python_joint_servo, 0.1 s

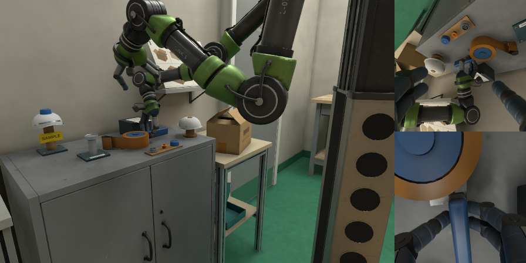R joints -3 41 39 19 -108 27, 650 -152 158, 13 4 -99, 91 -41 10, 15, tips 0 -18 144, 12 14 146, -12 14 146. L joints -3 2 128 13 -81 -137, 523 88 389, 17 -62 -76, 94 34 -8, 84, tips 0 51 146, 12 -50 147, -12 -50 146. Torso joints 784. Base. Camera 96 760 436, 32 -91 -25, -94 -33 -1
right.servo_j([-0.053, 0.709, 0.682, 0.340, -1.887, 0.466])
right.gripper.move(0.015)
right.move_thumb(0.000, -0.018, 0.144)
right.move_index(0.012, 0.014, 0.146)
right.move_middle(-0.012, 0.014, 0.146)
left.servo_j([-0.052, 0.035, 2.240, 0.226, -1.413, -2.387])
left.gripper.move(0.084)
left.move_thumb(0.000, 0.051, 0.146)
left.move_index(0.012, -0.050, 0.147)
left.move_middle(-0.012, -0.050, 0.146)
torso.move(0.784)
base.move(0.000, 0.000, 0.000)

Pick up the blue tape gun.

right.servo_j([-0.059, 0.653, 0.802, 0.321, -1.894, 0.480])
right.gripper.move(0.000)
right.move_thumb(0.000, 0.010, 0.130)
right.move_index(0.012, -0.010, 0.135)
right.move_middle(-0.012, -0.008, 0.135)
left.servo_j([-0.052, 0.034, 2.241, 0.226, -1.413, -2.387])
left.move_thumb(0.000, 0.050, 0.146)
left.move_index(0.012, -0.051, 0.147)
left.move_middle(-0.012, -0.049, 0.146)
